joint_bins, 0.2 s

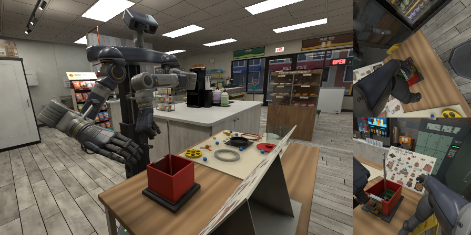R joints 91 39 -57 86 84 -77 -28, 455 -396 1091, 17 50 -85, 96 11 26, 96, tips 15 -33 110, 21 126 110, 4 127 112, -12 127 108, -30 122 87. L joints -33 80 -83 52 67 -84 0, 380 -219 1080, 10 54 -83, -19 83 52, 61, tips 15 -8 124, 24 -85 125, 6 -85 125, -10 -40 66, -21 -39 59. Torso joints 748. Base. Camera 895 -628 1314, -66 72 -22, 74 67 -4

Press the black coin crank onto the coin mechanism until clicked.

128 128 128 128 128 128 128 255 128 128 128 128 128 128 128 128 128 128 128 128 128 128 128 135 125 129 140 118 140 175 163 128 128 128 128 128 128 128 128 128 128 128 128 128 128 128 128 128 128 128
